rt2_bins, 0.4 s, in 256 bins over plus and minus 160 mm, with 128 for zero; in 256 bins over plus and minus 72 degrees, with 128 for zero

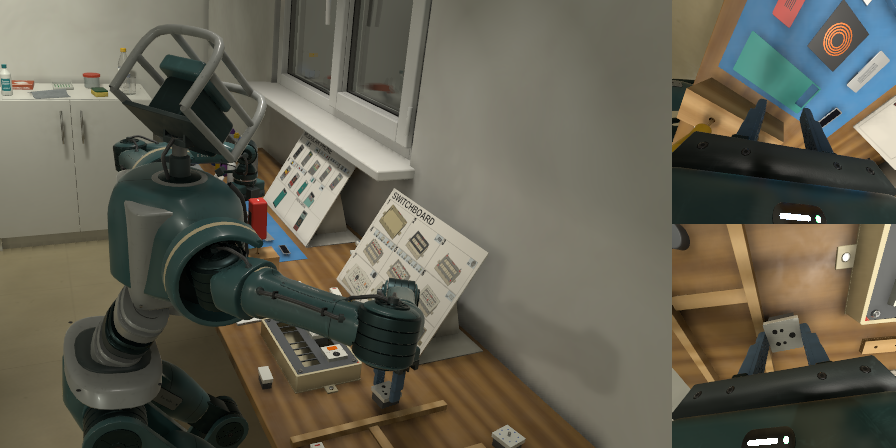R 378 -263 50, 0 0 -100, -12 99 0, 44. L 299 457 117, 0 0 -100, 91 41 0, 48. Base. Camera -194 -1115 814, 41 83 -38, 91 -41 9

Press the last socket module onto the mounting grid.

0 120 158 161 128 128 94 179 128 128 128 128 128 128 144 128 128 128
